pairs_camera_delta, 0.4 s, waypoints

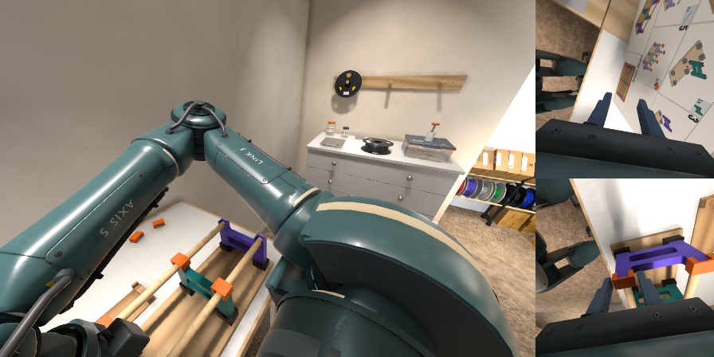R -156 264 232, 13 75 65, -87 -23 43, 44. L -402 309 -62, 0 87 49, -97 -13 23, 45. Base. Head -60 29. Camera 467, 0 -87 -49

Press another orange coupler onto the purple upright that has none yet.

R: position x=-1 y=-15 z=-7 rotation rx=+0.0 ry=+0.3 rz=+1.4 grip=+1 | L: position x=+0 y=+0 z=+0 | base forward=+0 left=+0 turn_left=+0.0 | head pan=+0.1 tilt=+0.0
